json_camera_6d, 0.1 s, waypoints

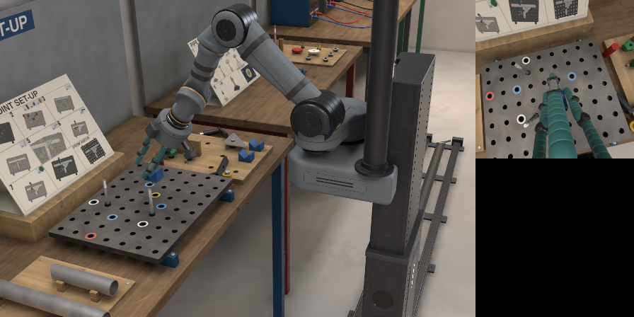R -265 23 1734, -51 63 59, -2 -70 72, 43. Base. Camera 917, -4 -89 -45
{"arm": {"position": [-0.265, 0.023, 1.734], "rotation": [-0.862, -0.351, -0.365, -0.021, -0.696, 0.718], "gripper": 0.043}, "base": [0.000, 0.000, 0.000]}

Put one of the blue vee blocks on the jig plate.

{"arm": {"position": [-0.319, 0.046, 1.690], "rotation": [-0.863, -0.352, -0.361, -0.023, -0.687, 0.726], "gripper": 0.032}, "base": [0.000, 0.000, 0.000]}
